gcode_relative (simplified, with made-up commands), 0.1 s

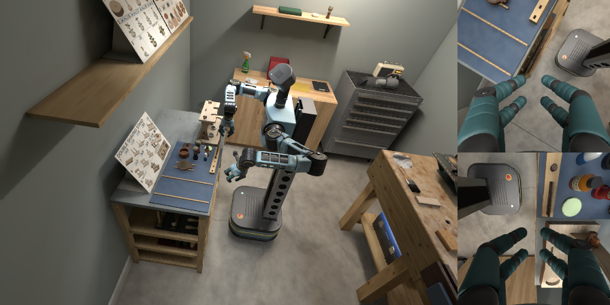R 344 -7 160, 1 -10 -99, 100 2 1, 18, tips 19 -17 131, 19 17 131, -19 17 131, -19 -17 131. L 263 422 218, 25 -26 -93, -87 -48 -9, 21, tips 19 18 131, 19 -19 131, -19 -19 131, -19 18 131. Base. Camera 288 1273 1155, 1 -74 -67, -99 -11 11

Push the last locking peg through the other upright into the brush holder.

T1 G91 G1 X3.1 Y15.9 Z-7.5 A-0.2 B0.2 C6.8 S17.9
T2 G91 G1 X0.0 Y0.0 Z0.0 A0.0 B0.0 C0.0 S21.2
